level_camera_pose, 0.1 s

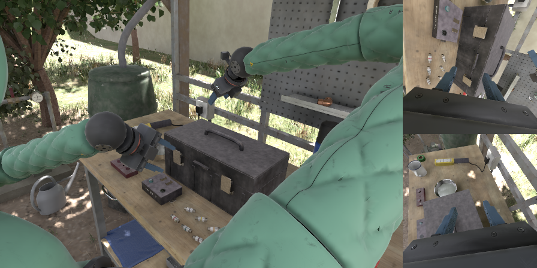R 69 298 925, -29 73 62, 79 -17 59, 60. L -96 392 658, 53 64 55, 45 -77 46, 60. Camera 602, 1 43 90, 100 -2 0
R517574481471573562579483559060 L476598414553564555545423546060

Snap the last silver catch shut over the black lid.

R517575482471573561579483559060 L477596411553565555545424546060
